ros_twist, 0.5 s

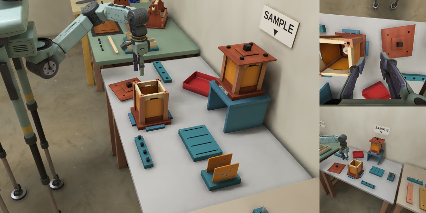R 656 -158 195, 1 0 -100, -7 100 0, 40. Base. Camera 373 -1323 859, 25 77 -59, 95 -30 2

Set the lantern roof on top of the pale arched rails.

twist: {linear: {x: -0.046, y: 0.218, z: -0.165}, angular: {x: 0.00, y: -0.01, z: 0.22}}
gripper: {position: 0.040}
cmd_vel: {linear: {x: 0.000, y: 0.000}, angular: {z: 0.000}}
